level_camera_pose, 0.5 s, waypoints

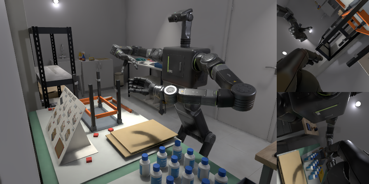R -64 246 1308, 6 77 -63, 89 -33 -31, 96, tips 16 -12 123, 21 104 125, 4 106 125, -13 107 122, -28 105 102. L -40 275 953, -99 -14 -2, 2 -5 -100, 96, tips 15 12 123, 21 -104 125, 4 -106 125, -12 -107 122, -28 -103 103. Base. Camera 598, 0 30 95, 100 0 0
R484562577506577437589467469096t500500500i500500500m500500500r500500500l500500500 L490569488401486498502495400096t500500500i500500500m500500500r500500500l500500500 B500500500

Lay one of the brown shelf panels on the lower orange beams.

R491570561487575435598519502096i500502499 L497583488413473540478448417096t500501500i500498499r500501500l500499499
